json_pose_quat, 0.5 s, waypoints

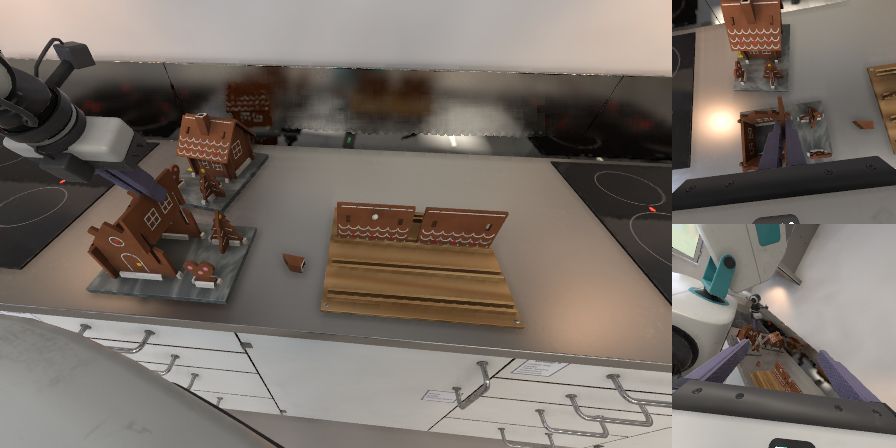R 234 -238 414, 36 93 -7, 88 -32 35, 128. L 350 478 158, 41 16 -90, 34 -94 0, 7. Base. Head 25 44. Camera 144 35 454, 64 31 -70, 43 -90 0
{"right": {"position": [0.234, -0.238, 0.414], "rotation": [0.277, -0.521, -0.514, -0.623], "gripper": 0.128}, "left": {"position": [0.350, 0.478, 0.158], "rotation": [0.042, -0.959, -0.170, -0.222], "gripper": 0.007}, "base": [0.000, 0.000, 0.000], "head": [0.443, 0.777]}

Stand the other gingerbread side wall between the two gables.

{"left": {"position": [0.350, 0.477, 0.127], "gripper": 0.008}, "head": [0.442, 0.775]}
